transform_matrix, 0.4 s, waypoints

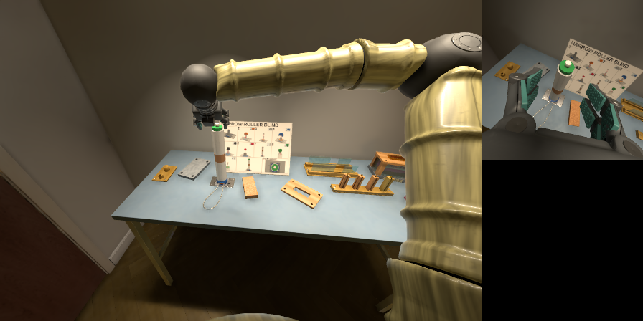R 714 -22 398, 77 -8 -64, -11 -99 -1, 80. Head -11 34. Camera 137 -17 608, 81 -16 -56, -19 -98 0
matrix: 0.633 -0.115 0.765 0.714 -0.077 -0.993 -0.085 -0.022 0.770 -0.006 -0.638 0.398; gripper: 0.080
head: -0.191 0.592

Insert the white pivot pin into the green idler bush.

matrix: 0.640 -0.117 0.759 0.684 -0.078 -0.993 -0.087 -0.017 0.764 -0.003 -0.645 0.396; gripper: 0.081
